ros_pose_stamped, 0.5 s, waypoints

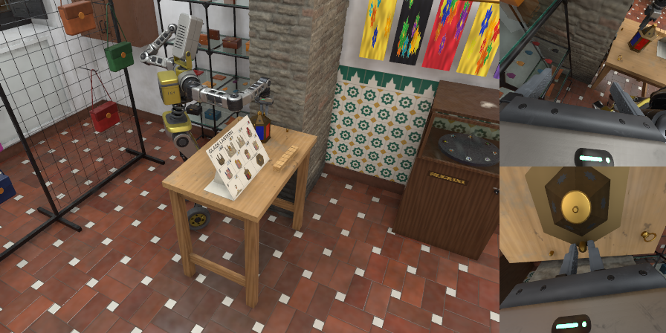R 472 -306 152, 1 0 -100, -76 65 0, 20. L 205 335 406, 66 -41 -63, -58 -81 -9, 110. Base. Camera -317 -2187 1223, 28 76 -59, 94 -35 -1
right_pose: {position: {x: 0.4723, y: -0.3063, z: 0.1524}, orientation: {x: -0.418, y: 0.909, z: -0.001, w: 0.003}}
right_gripper: {position: 0.0198}
left_pose: {position: {x: 0.2047, y: 0.3347, z: 0.4060}, orientation: {x: 0.854, y: -0.294, z: 0.419, w: 0.094}}
left_gripper: {position: 0.1100}
base: {forward: 0.0000, left: 0.0000, turn_left: 0.000}

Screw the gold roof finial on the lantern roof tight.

right_pose: {position: {x: 0.4723, y: -0.3062, z: 0.1511}, orientation: {x: -0.611, y: 0.792, z: -0.001, w: 0.003}}
left_pose: {position: {x: 0.2047, y: 0.3347, z: 0.4059}, orientation: {x: 0.854, y: -0.294, z: 0.419, w: 0.094}}
